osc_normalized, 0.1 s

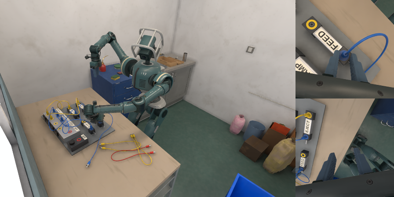R 363 -260 264, 2 1 -100, -78 -62 -2, 40. L 525 68 64, -45 -34 -83, -61 79 0, 24. Base. Camera 908 906 817, -61 -60 -52, -73 67 8

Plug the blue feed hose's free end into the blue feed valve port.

[0.000, 0.000, 0.000, 0.000, 0.000, 0.000, 0.27, 0.000, 0.000, 0.012, 0.000, 0.000, 0.000, 0.56, 0.000, 0.000, 0.000]
